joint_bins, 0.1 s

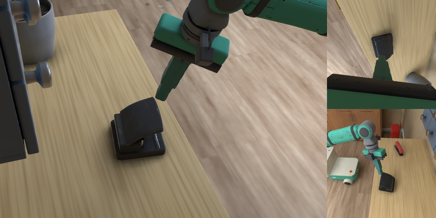R joints 87 69 -69 89 53 -93 109, 552 -554 133, 24 -28 -93, 85 -40 34, 0. Camera 795 102 679, -27 -72 -64, -94 33 3

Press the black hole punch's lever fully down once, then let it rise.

127 128 128 127 128 129 127 0
